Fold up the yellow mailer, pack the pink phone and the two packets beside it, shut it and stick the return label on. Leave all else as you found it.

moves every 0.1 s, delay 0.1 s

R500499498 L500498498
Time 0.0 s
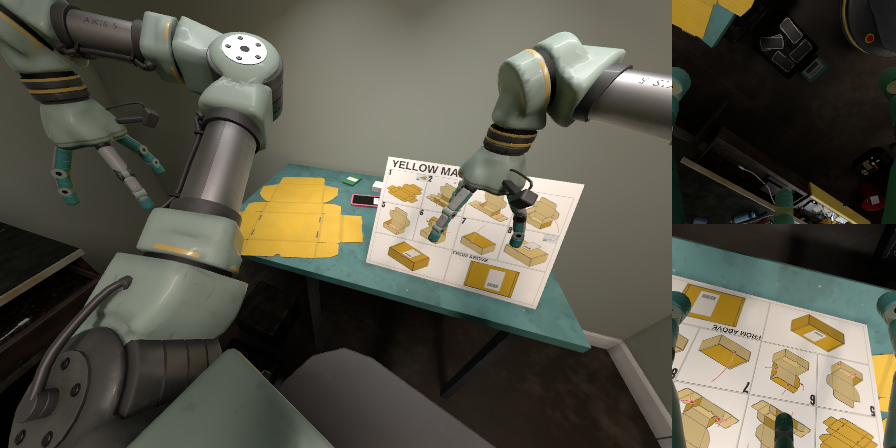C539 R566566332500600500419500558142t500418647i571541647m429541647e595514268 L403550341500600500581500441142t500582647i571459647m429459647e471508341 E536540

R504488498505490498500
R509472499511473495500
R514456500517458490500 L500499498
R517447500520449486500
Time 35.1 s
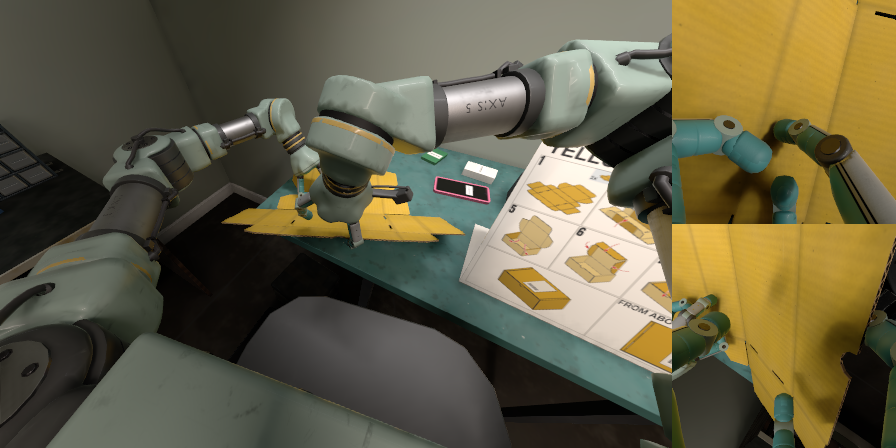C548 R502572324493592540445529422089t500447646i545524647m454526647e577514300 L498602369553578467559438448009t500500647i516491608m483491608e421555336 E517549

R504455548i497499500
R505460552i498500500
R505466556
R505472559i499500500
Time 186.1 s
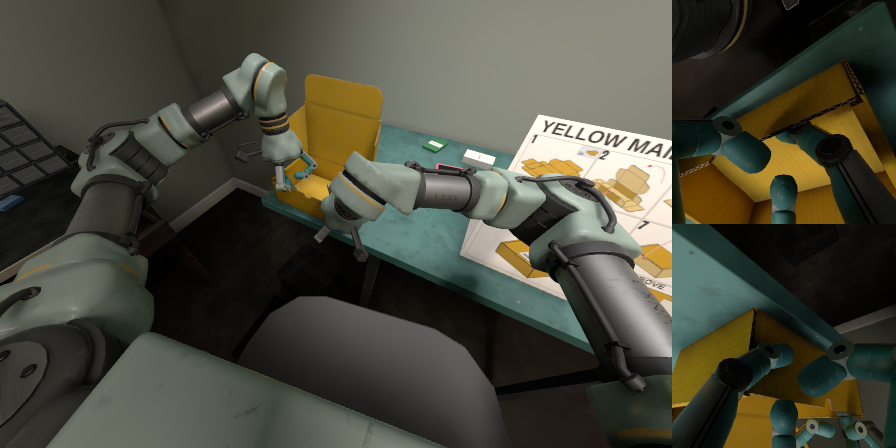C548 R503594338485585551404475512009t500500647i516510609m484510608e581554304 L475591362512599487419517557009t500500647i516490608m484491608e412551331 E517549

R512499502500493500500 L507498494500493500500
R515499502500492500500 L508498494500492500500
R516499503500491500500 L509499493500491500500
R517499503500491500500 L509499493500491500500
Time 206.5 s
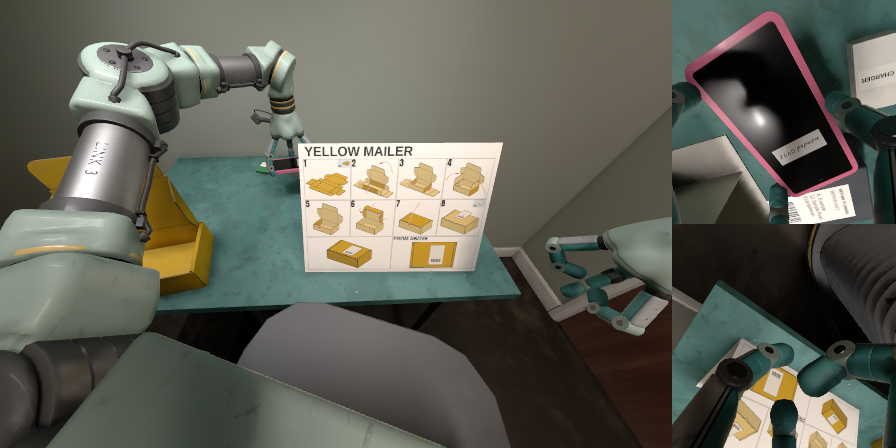C548 R593578286487599506403489477009t500500647i516510609m484510608e644539232 L470591395500600500480500598109t500544652i559459646m441459646e431524335 E517549

hold
B497500500
B488498502
B474496504
B460494507
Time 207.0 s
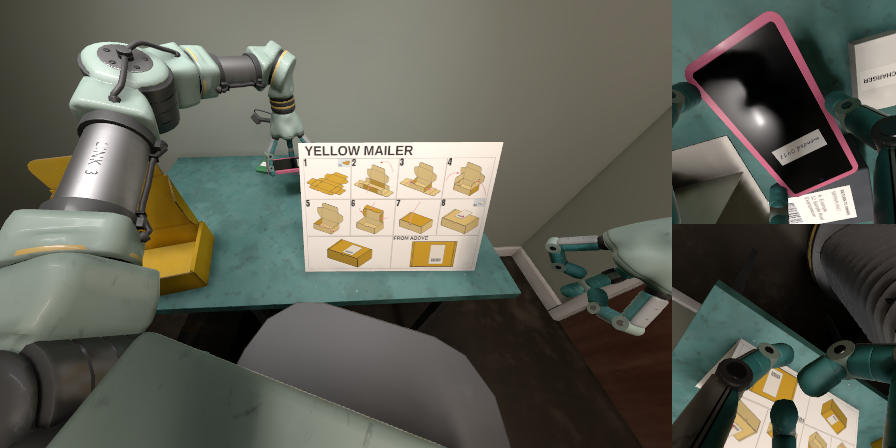C549 R593578286487599506403489477009t500500647i516510609m484510608e644539230 L470592394500600500480500598109t500544652i559459646m441459646e431524334 E517549

B449493509
B440491510
B434490511
B432490511
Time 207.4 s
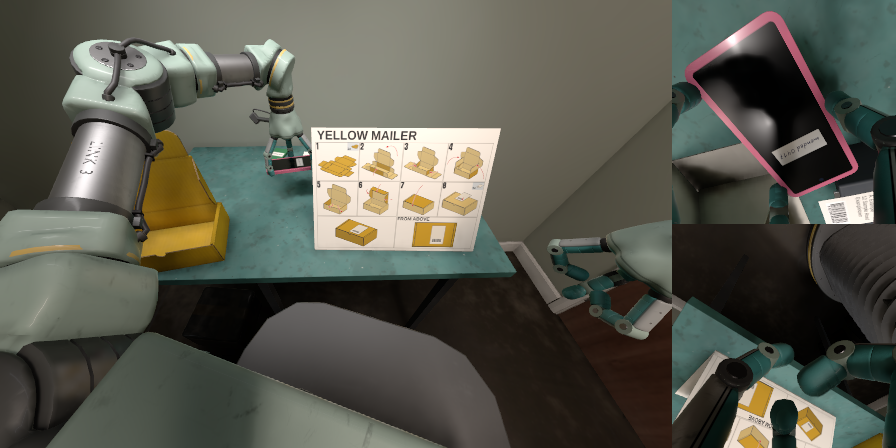C548 R592577285487599506403489477009t500500647i516510609m484510608e645539230 L469591394500600500480500598109t500544652i559459646m441459646e430523334 E517549

B435491511
B440491510
B447492510
B457494508
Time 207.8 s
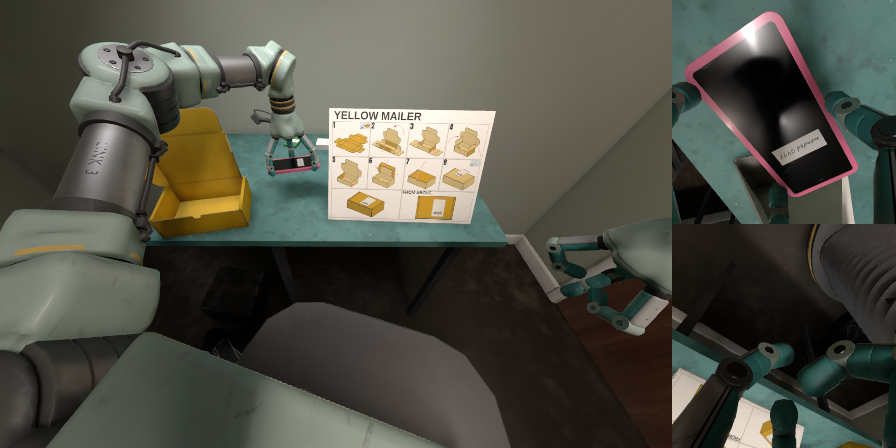C548 R593577287487599507403489477009t500500647i516510609m484510608e645539233 L470591395500600500480500598109t500544652i559459646m441459646e431524336 E517549

B470496505
B484498502
hold
hold
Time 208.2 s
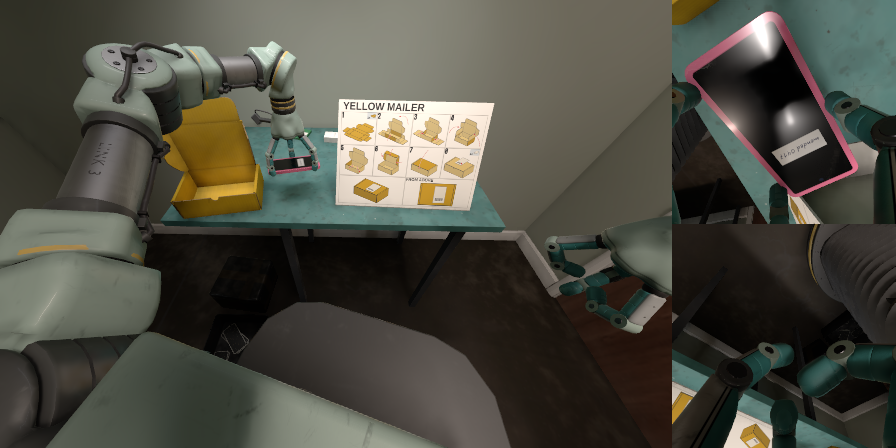C548 R593577287487599507403489477009t500500647i516510609m484510608e645539234 L470591396500600501480499598109t500544652i559459646m441459646e432525338 E517549

hold
hold
hold
hold
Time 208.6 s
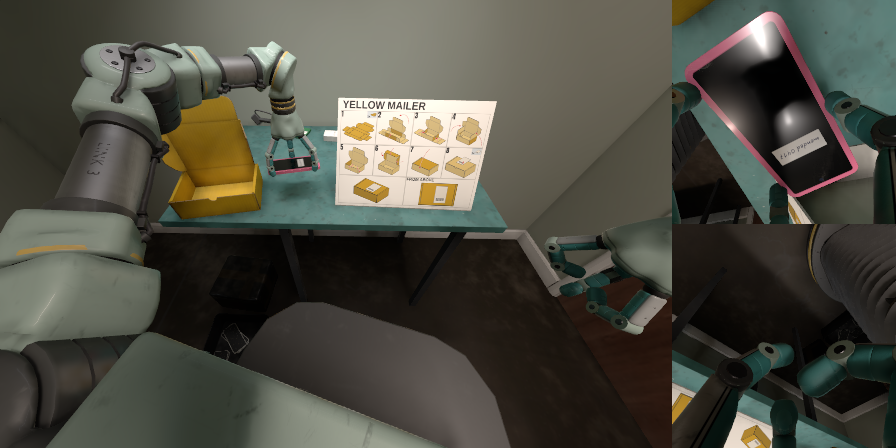C549 R593578286487599506403489477009t500500647i516510609m484510608e644539231 L470592395500600500480500598109t500544652i559459646m441459646e431524335 E517549

hold
hold
hold
hold
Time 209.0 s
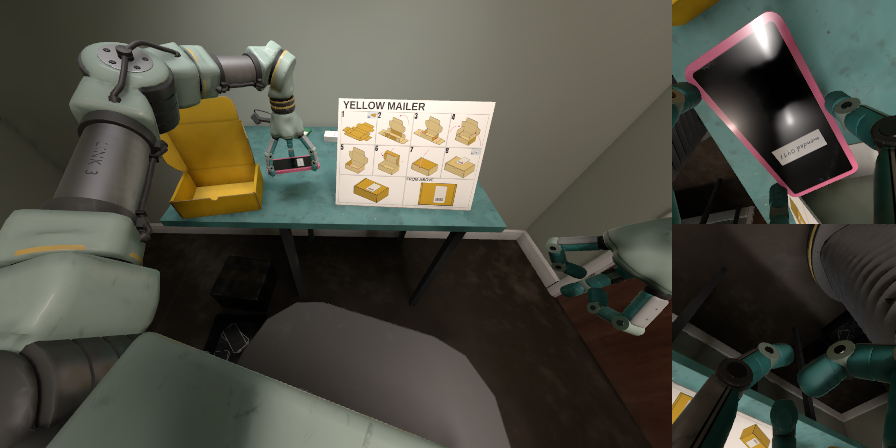C548 R593578286487599506403489477009t500500647i516510609m484510608e644539232 L470591395500600500480500598109t500544652i559459646m441459646e431524336 E517549

hold
L489497481
L479498466500501500500
L468498453
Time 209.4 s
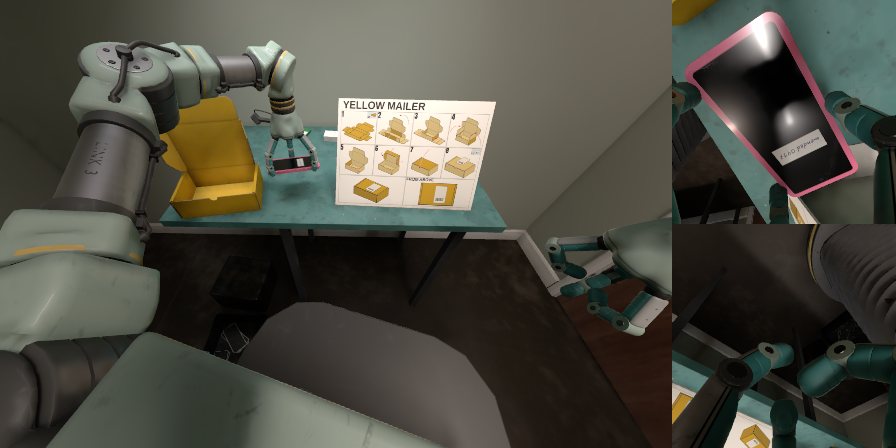C548 R593578286487599506403489477009t500500647i516510609m484510608e644539232 L469591394500600500480500598109t500544652i559459646m441459646e430524335 E517549

L461498451
L455498455500501499500
L450498462
L445498472500502500500
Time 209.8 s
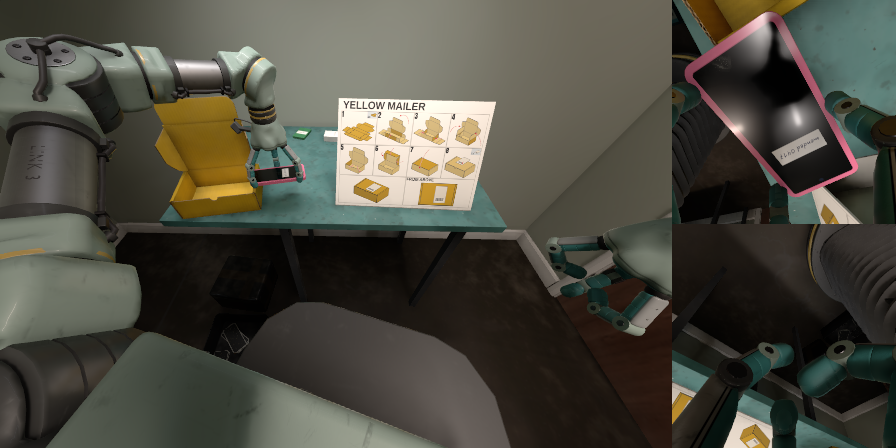C548 R593577286487599506403489477009t500500647i516510609m484510608e645539232 L459591380500600501481499598109t500544652i559459646m441459646e412521328 E517549

L442498480
L439498486e461512474
L439498489499501500500
L439499494
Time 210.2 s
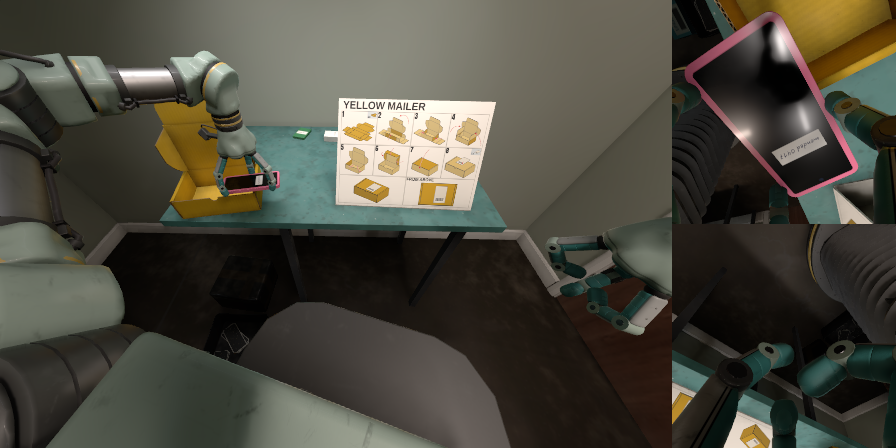C548 R593578286487599506403489477009t500500647i516510609m484510608e645539232 L441591373500600501483499598109t500544652i559459646m441459646e396523318 E517549

L441501501
L450503513e490514495
L459505523
L469507532
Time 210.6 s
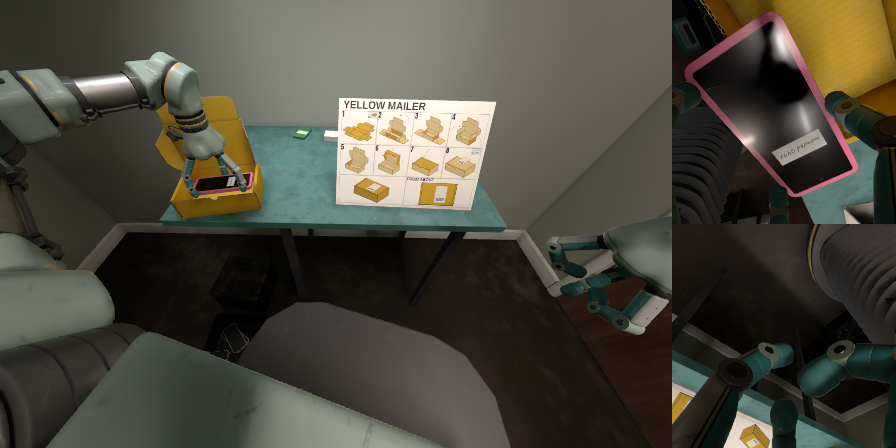C548 R593577286487599506403489477009t500500647i516510609m484510608e645539232 L422592373501600500483500599109t500544652i559459646m441459646e387527311 E517549

L476507534
L485504526
L492501514
hold
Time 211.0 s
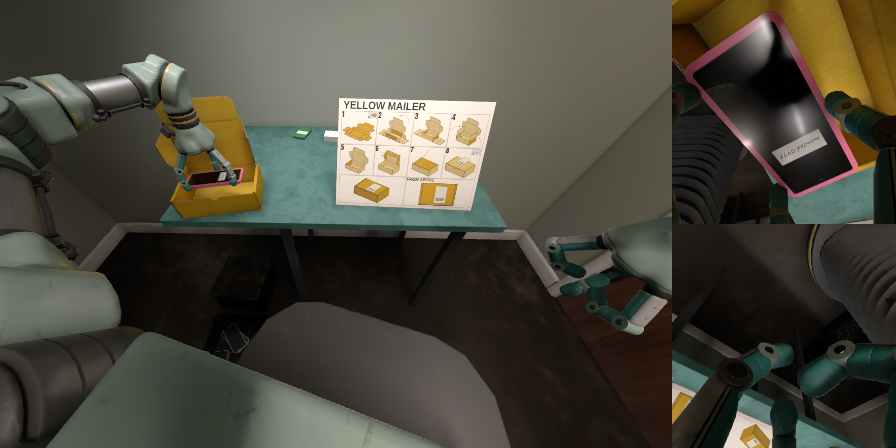C548 R593578286487599506403489477009t500500647i516510609m484510608e645539232 L413595383501600499483501599109t500544652i559459646m441459646e391530316 E517549

hold
hold
hold
hold
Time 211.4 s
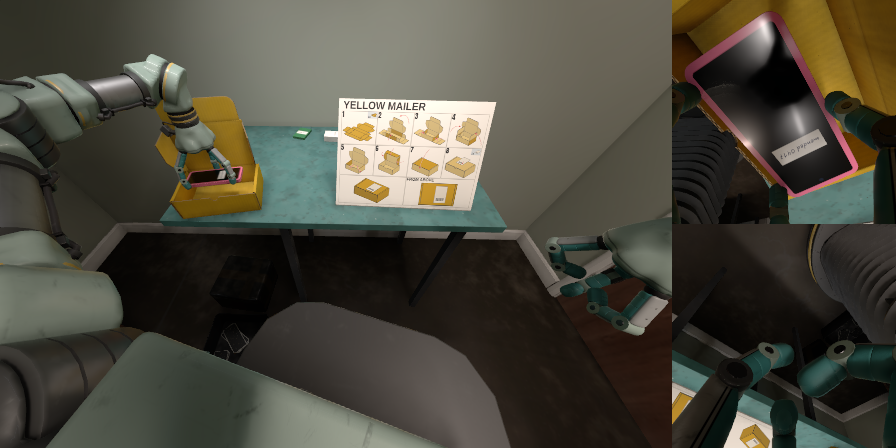C548 R593577286487599506403489477009t500500647i516510609m484510608e645539232 L413595384500600500483500599109t500544652i559459646m441459646e392530317 E517549

L501498499
L502498498
hold
hold
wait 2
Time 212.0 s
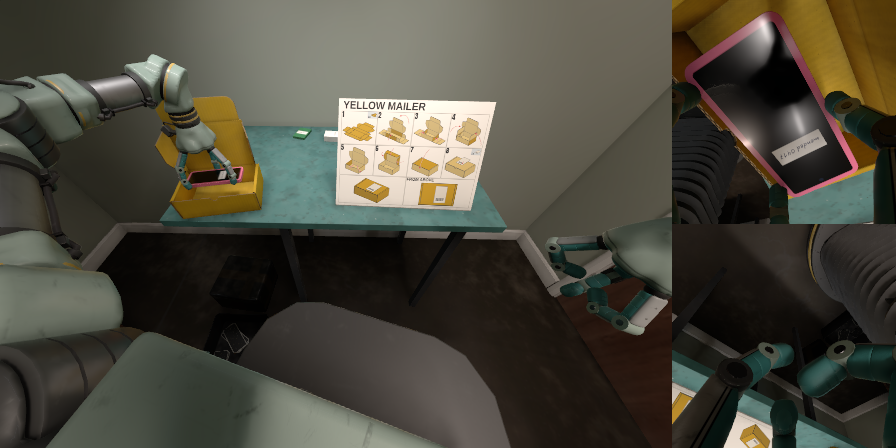C548 R593578286487599506403489477009t500500647i516510609m484510608e645539232 L413595384500600500483500599109t500544652i559459646m441459646e392530317 E517549

L500510499501500500500
L500523499503500501500
L500535498504500501500
L500539498504500501500
L500537498503500500500
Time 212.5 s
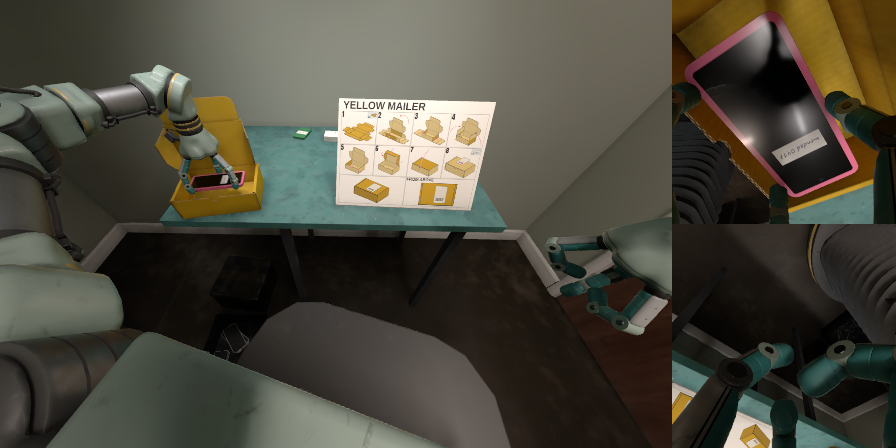C548 R593578286487599506403489477009t500500647i516510609m484510608e645539232 L413601385499600502483498599109t500544652i559459646m441459646e391533316 E517549

L501533498503500500500
L501527498
L501522498
L500514498
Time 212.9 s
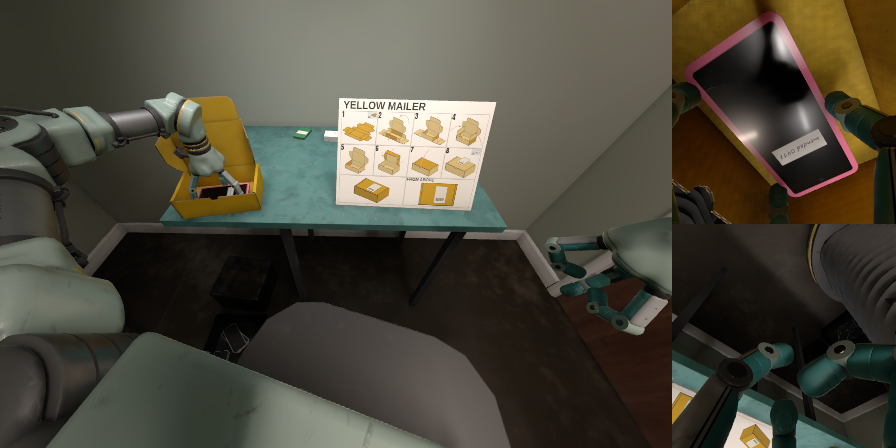C548 R593577286487599506403489477009t500500647i516510609m484510608e645539232 L413612384499600505483495598109t500544652i559459646m441459646e390538316 E517549

hold
hold
hold
hold
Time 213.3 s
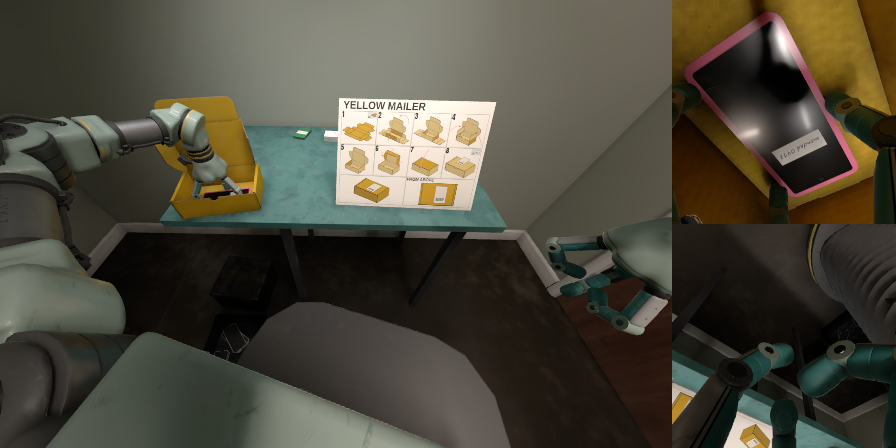C548 R593578286487599506403489477009t500500647i516510609m484510608e645539232 L413616384499600506483494598109t500544652i559459646m441459646e389540316 E517549

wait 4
Lt500492499i500504500m500503500
L500499499t500499500i500500501m500500501
Lt500502500i501499500m499499500
Lt500503499i503499500m497499500
Lt500504499i504499500m496499500
Lt500506497i508498500m492498500
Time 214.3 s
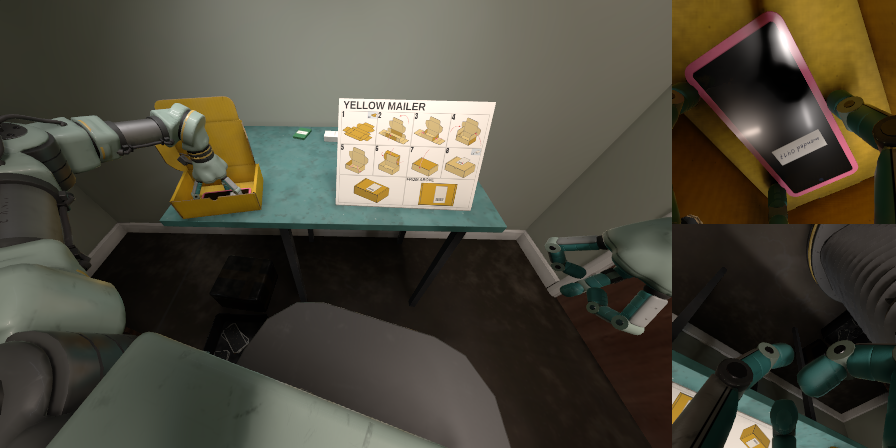C548 R593578286487599506403489477009t500500647i516510609m484510608e645539232 L413616384499600506483494598113t500546651i560457646m440458646e389540316 E517549

Lt500515495i509500500m490499500
Lt500523496i506502501m493501501
L500498498
Lt500510499i501502501m499502501
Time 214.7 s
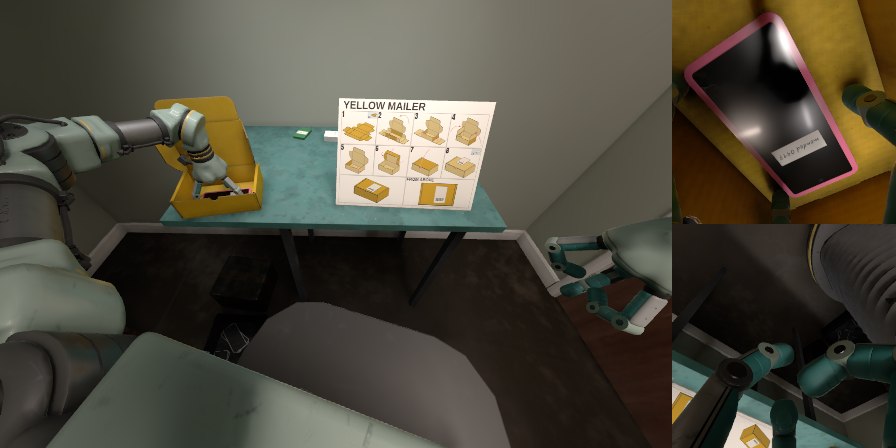C548 R593578286487599506403489477009t500500647i516510609m484510608e645539232 L413616384499600506483494598135t500561647i570457646m430456646e390540316 E517549

Lt500501499
Lt500499500i500501500m500502500
hold
Li499501500
Lt500499500i499501500
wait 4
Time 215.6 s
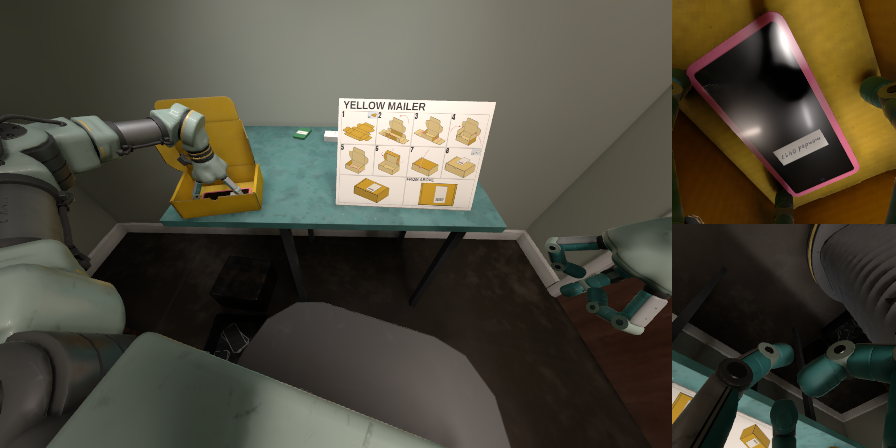C548 R593578286487599506403489477009t500500647i516510609m484510608e645539232 L413616384499600506483494598139t500569646i570459646m429459646e389540316 E517549

Li499501500
hold
hold
hold
Li500501500
hold
hold
hold
hold
hold
Li499501501
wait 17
Li500501500
Li500501500
Li500500499
Li499500500
hold
hold
Li500500501
hold
hold
hold
hold
hold
hold
hold
hold
hold
hold
hold
L500478499
L500457498
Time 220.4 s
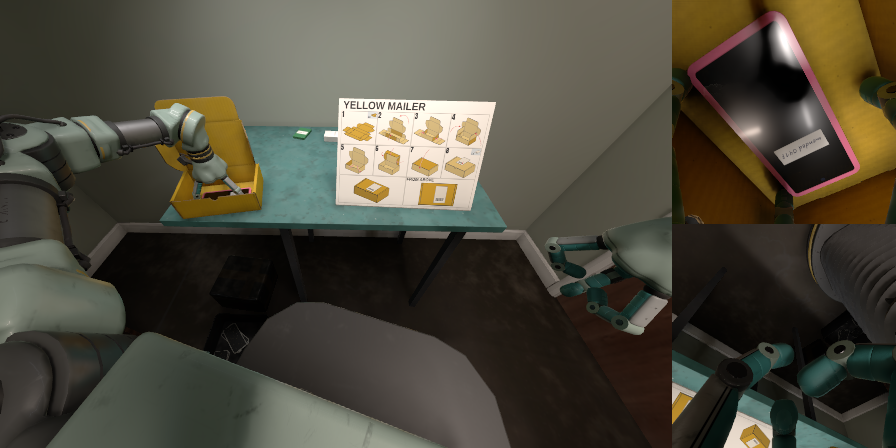C548 R593578286487599506403489477009t500500647i516510609m484510608e645539232 L413616384499600506483494598139t500569646i570459647m429459646e389540316 E517549

L501439493
L502435485500498500500i498501499m502501500
L501442476499484499500i496502499m504502500
L499451470499467498500i495503499m505502500e486483481
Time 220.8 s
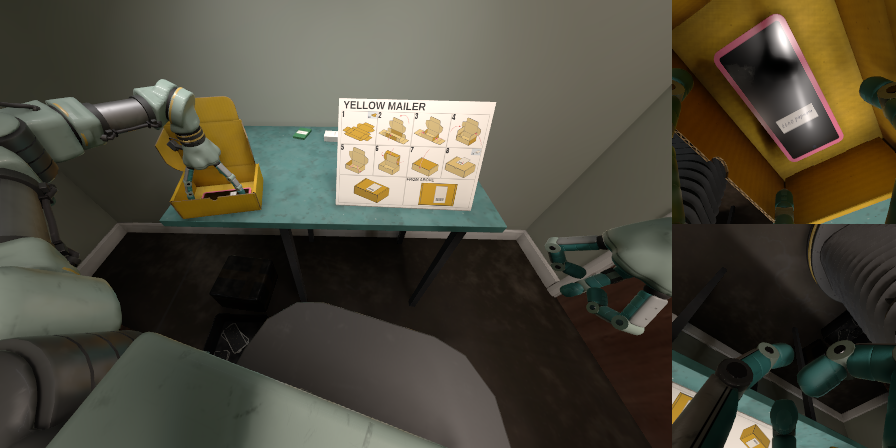C548 R593578286487599506403489477009t500500647i516510609m484510608e645539232 L413602383499600506483494598138t500569646i569460647m429460646e388534314 E517549

L496464468498451497500i495503500m505503500e486489482
L494473471498443497500i495503500m505503500
L494479473498440498500m505503500
L494481475498438498500m504502500
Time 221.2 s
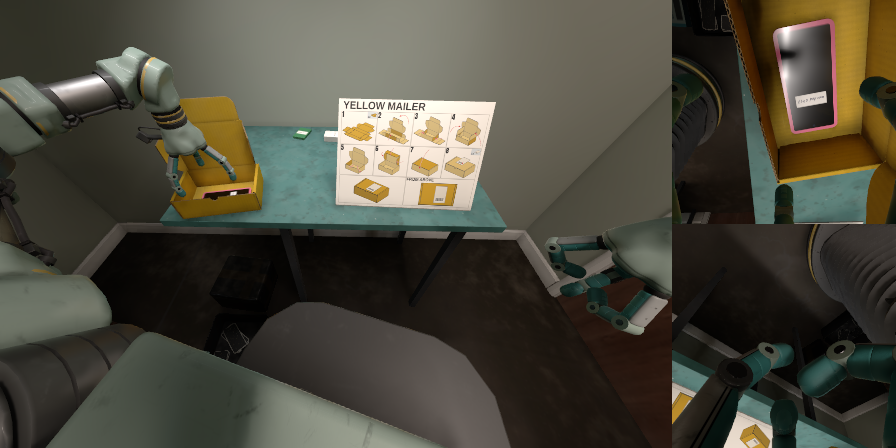C548 R593578286487599506403489477009t500500647i516510609m484510608e645539232 L412589374500600505444496583128t500569646i563464647m436463647e382530307 E517549

L495481475498438498500
L495481475499437498500
L495482475499438498500
L495482475498438499500
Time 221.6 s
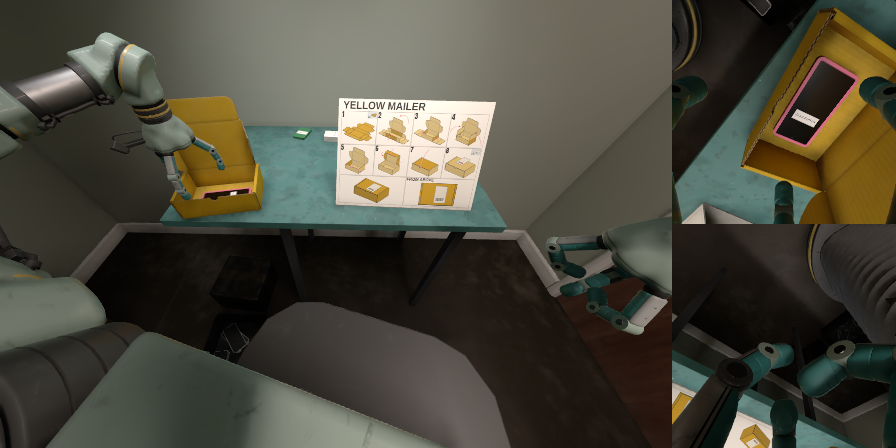C548 R593578287487599506403489477009t500500647i516510609m484510608e645539232 L410583366500600503404499529123t500569646i561465647m440465647e378531302 E517549

L496482475498438499500
L497483476498441499500
L498487482499456500500
L499492489499475500500
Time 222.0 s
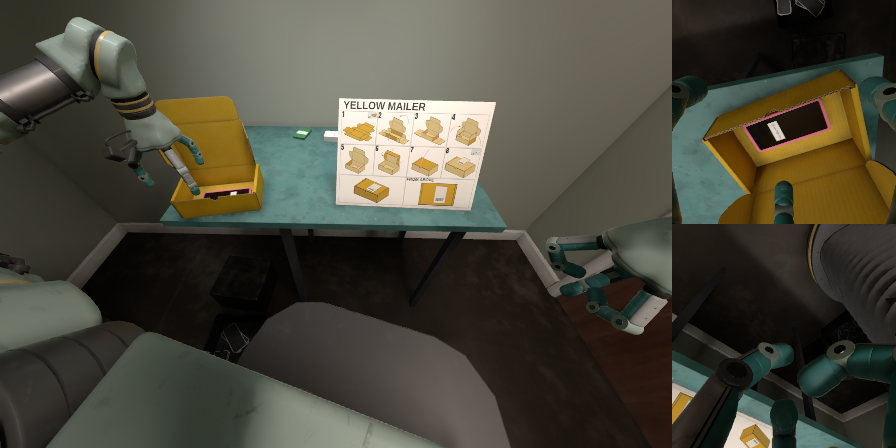C548 R593578287487599506403489477009t500500647i516510609m484510608e645539232 L409578359500600501407500463123t500569646i561465647m440465647e375533298 E517549

hold
hold
hold
hold
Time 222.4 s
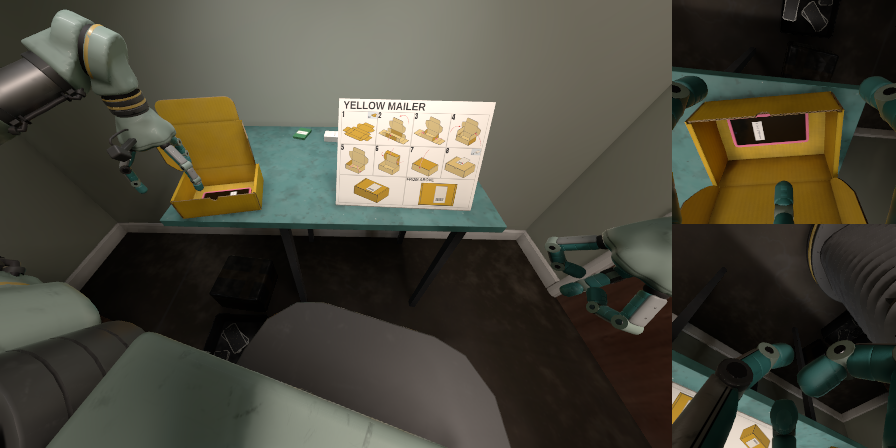C548 R593578287487599506403489477009t500500647i516510609m484510608e645539232 L409576356500600500417500443123t500569646i561465647m440465647e374534297 E517549

Le501494500
hold
Le502487499
Le502486498
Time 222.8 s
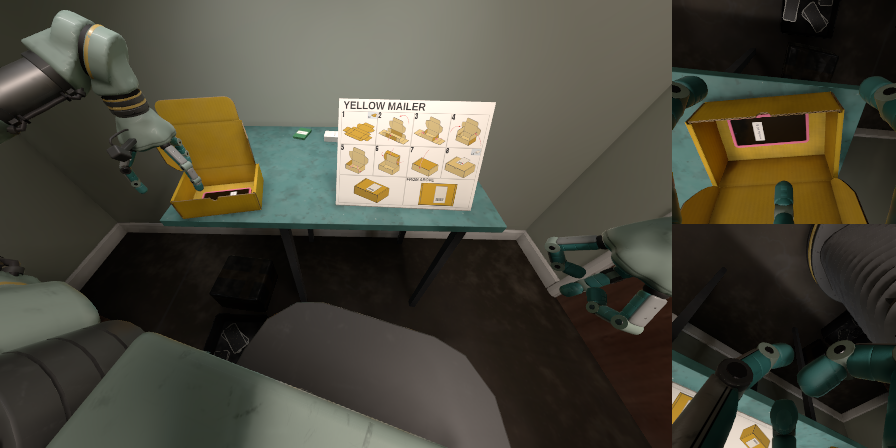C548 R593578287487599506403489477009t500500647i516510609m484510608e645539232 L409576356500600500417500444123t500569646i561465647m440465647e374533297 E517549

Le503484499
L500498499e502484497
Le502485497
hold
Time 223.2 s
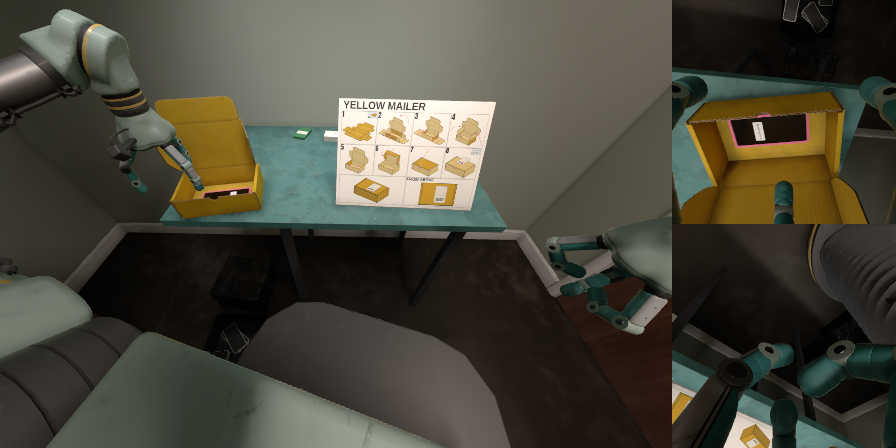C548 R593577287487599506403489477009t500500647i516510609m484510608e645539232 L409576356500600500417499444123t500569646i561465647m440465647e375529296 E517549

hold
hold
hold
hold
